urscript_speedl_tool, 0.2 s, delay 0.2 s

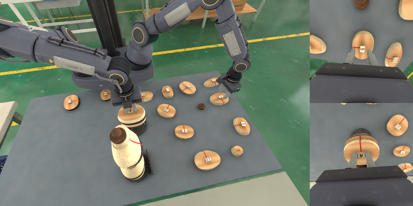R -115 518 336, 0 100 0, 98 0 19, 25. L 380 636 514, 0 100 0, -32 0 95, 37. Base. Camera 691, -1 81 58, 100 2 0

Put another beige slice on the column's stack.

speedl(in_tool([0.026, 0.000, 0.013, 0.00, 0.00, 0.00]), a=5) # right
rq_move(255) # right
speedl(in_tool([-0.003, 0.013, 0.050, 0.00, 0.00, 0.00]), a=5) # left
rq_move(169) # left
set_base([0.000, 0.000, 0.00])
